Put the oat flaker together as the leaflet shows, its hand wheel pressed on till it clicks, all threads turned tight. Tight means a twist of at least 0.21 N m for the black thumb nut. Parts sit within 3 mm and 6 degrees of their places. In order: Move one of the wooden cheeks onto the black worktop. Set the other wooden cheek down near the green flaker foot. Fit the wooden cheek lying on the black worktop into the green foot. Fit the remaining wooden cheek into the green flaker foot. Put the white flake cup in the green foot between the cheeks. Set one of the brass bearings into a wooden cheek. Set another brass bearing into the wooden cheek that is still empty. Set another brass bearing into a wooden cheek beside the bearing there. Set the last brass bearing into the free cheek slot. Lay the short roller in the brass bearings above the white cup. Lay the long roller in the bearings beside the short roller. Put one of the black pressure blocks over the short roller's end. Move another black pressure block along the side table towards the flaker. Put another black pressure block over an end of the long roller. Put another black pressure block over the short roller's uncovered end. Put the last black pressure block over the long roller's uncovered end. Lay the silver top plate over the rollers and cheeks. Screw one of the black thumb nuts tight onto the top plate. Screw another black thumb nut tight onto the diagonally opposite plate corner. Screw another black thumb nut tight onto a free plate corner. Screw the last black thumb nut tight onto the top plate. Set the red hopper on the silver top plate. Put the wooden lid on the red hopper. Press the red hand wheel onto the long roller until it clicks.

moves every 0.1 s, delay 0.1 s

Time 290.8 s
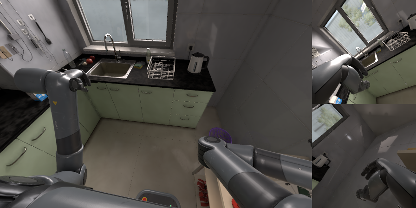C547 R645589295531564570526423559041t517518623i526576625m506575625r487540566e553600283 L416584355496594534511534407014t516469623i525438624m506438624r487460566e426620265

B557498468
B550498472
B542499477
B532499484
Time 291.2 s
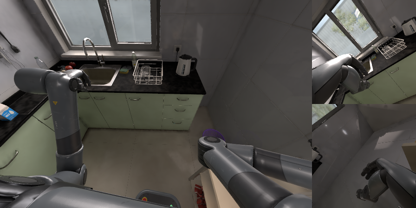C547 R645589294531564570526424559041t517518623i526576625m506575625r487540566e552600281 L416584355496594534511534406014t516469623i525438624m506438624r487460566e425619262

R498499498 B521499490
R498499498 L498499497 B510500495
hold
hold
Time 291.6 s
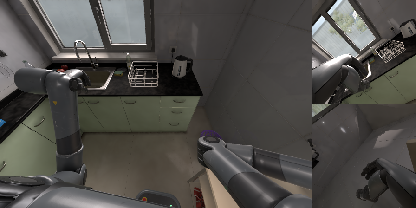C547 R645589295531564570526423559041t517518623i526576625m506575625r487540566e552600283 L416585355496594534511534406014t516469623i525438624m506438624r487460566e426619264

hold
hold
hold
hold
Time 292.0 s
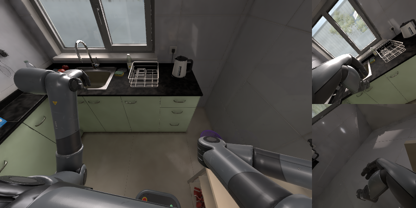C547 R645589295531564570526423559041t517518623i526576625m506575625r487540566e552600283 L416584355496594534511534407014t516469623i525438624m506438624r487460566e426620264

hold
hold
Rt500499500i500501500
Rt500494501i501507501m500493497
